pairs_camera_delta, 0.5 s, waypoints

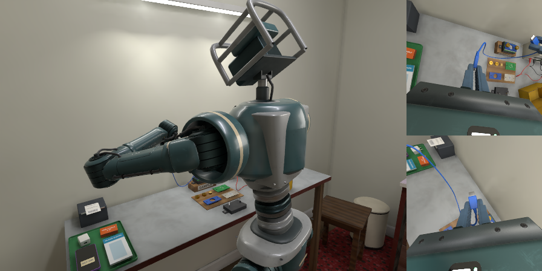R -57 78 1218, -68 68 28, -17 -51 84, 16. L -161 118 1024, -11 68 73, 86 -30 41, 7. Base. Camera 629, -4 -97 -23

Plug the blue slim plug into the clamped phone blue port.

R: position x=+1 y=+0 z=+1 rotation rx=+0.0 ry=+0.0 rz=+0.0 grip=-15 | L: position x=+1 y=+0 z=+1 rotation rx=-0.1 ry=+0.0 rz=+0.1 grip=-6 | base forward=+0 left=-30 turn_left=-2.1
